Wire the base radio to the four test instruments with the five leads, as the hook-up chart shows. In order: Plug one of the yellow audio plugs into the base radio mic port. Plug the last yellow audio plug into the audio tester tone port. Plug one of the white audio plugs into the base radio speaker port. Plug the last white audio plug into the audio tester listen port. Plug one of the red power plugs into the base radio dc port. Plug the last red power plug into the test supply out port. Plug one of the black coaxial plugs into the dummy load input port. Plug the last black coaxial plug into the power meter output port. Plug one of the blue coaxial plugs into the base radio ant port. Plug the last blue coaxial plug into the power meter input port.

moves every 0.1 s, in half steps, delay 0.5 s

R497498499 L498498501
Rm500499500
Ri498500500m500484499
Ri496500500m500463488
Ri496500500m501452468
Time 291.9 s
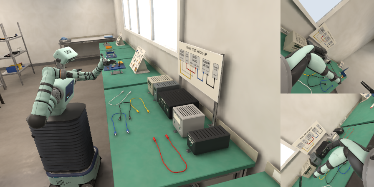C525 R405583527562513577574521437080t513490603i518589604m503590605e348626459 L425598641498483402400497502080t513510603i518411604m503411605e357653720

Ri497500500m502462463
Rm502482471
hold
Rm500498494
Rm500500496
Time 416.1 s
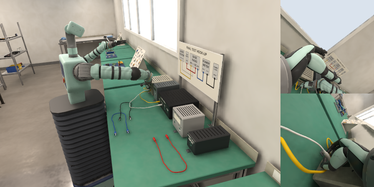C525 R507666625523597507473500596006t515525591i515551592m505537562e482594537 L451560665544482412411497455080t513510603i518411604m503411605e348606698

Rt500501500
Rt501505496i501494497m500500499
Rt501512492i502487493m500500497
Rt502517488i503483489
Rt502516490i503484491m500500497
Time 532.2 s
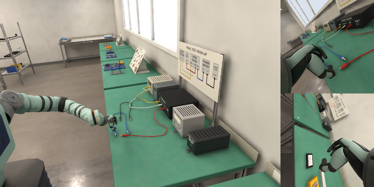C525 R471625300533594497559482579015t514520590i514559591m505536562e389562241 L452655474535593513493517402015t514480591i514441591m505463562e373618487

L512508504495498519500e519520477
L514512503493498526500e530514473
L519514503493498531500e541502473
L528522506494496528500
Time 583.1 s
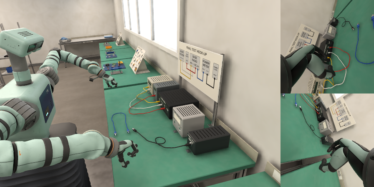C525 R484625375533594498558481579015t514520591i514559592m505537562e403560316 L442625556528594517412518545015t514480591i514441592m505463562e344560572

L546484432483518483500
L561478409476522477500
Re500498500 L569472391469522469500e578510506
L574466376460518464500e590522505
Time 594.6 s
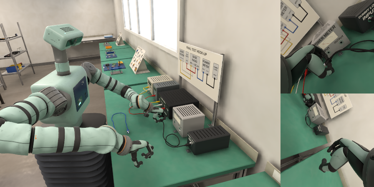C525 R497625373531594489577482561015t514520591i514559592m505537562e402561338 L521656482520598502407520470004t516473590i517452592m505462553e465628544

L495502493501534491500e502472533
L497500493501534491500e502474532
L497500493501534491500e503472529
L497502493502536493500
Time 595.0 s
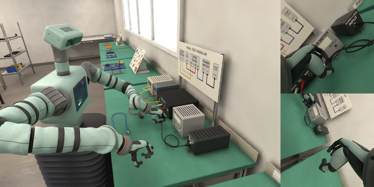C525 R497625373531594489577482561015t514520591i514559592m505537562e402561338 L521656480528596501404528495004t516473590i517452592m505462553e467622551

L497500493502536495500
L497500493503534497500
L497500493503534497500
L497500493506534498500
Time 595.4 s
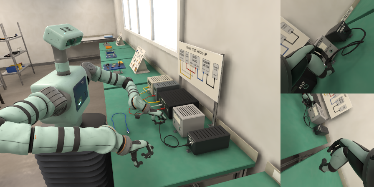C525 R497625373531594489577482561015t514520591i514559592m505537562e402561338 L521657477534594494408534520004t516473590i517452592m505462553e467616558

L497500493510534498500
L499500492514532499500
L499500492515530500500
L497500493516530502500e525446486
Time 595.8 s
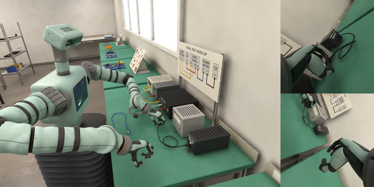C525 R497625373531594489577482561015t514520591i514559592m505537562e402561338 L521658475535593488418536544004t516473590i517452592m505462553e468611562

L497500493518532502500
L498500494518532502500
L497500493516530502500
L497500493516530502500
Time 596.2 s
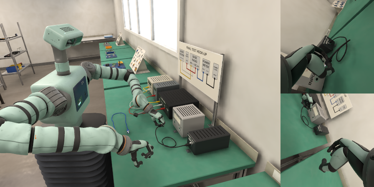C525 R497625373531594489577482561015t514520591i514559592m505537562e402561338 L520659473533594489432531566004t516473590i517452592m505462553e471603562

L497500493516532502500
L496500491514532503500
L497502488515528505500
L497506488516524507500
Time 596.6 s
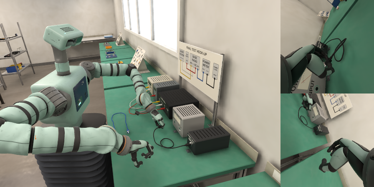C525 R497625373531594489577482561015t514520591i514559592m505537562e402561338 L520660471530595494450521584004t516473590i517452592m505462553e476591558

L499508486516514507500
L500506485513504506500
L498504490508500503500
L498504494t503490496i501511493
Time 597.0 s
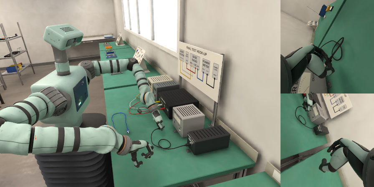C525 R497625373531594489577482561015t514520591i514559592m505537562e402561338 L520661469527596498471510595004t516473590i517452592m505462553e480578547

hold
L498500501
Lt500490496i502509494
hold
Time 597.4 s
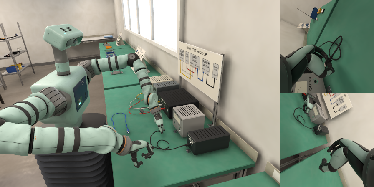C525 R497625372531594489577481561015t514520591i514559592m505537562e402561338 L520663466523597505477500597004t516473590i517452592m505462553e482570533

hold
L517502506500508500500
L544506513500514500500
L569502516498520501500e494492403
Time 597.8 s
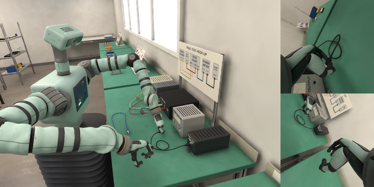C525 R497625373531594489577482561015t514520591i514559592m505537562e402561338 L520664465523597506477500597004t519474590i515452591m505462553e482570532

L578500517498524501500e498530434
L563500514500520500500e501548470
L542500514500512500500e503546492
L523498510e501530504
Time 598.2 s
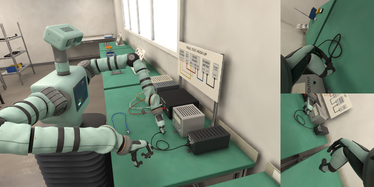C525 R496625373531594489577482561015t514520591i514559592m505537562e402561338 L525665466523597504482500598004t518474590i515452591m505462553e482567524

L509496507e501516504
Le501508502
hold
Lt499490496
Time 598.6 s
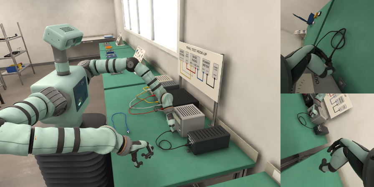C525 R497625373531594489577482561015t514520591i514559592m505537562e402561338 L539666469523597500497500600004t518474590i515452591m505462553e482574515

hold
hold
L499496503
hold
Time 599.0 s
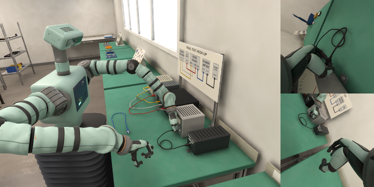C525 R497625373531594489577481561015t514520591i514559592m505537562e402561338 L541666469523597500497500600004t518474590i515452591m505462553e482576516

L501496504e501510504
Le502510506
L501496504
L503496503e500510500
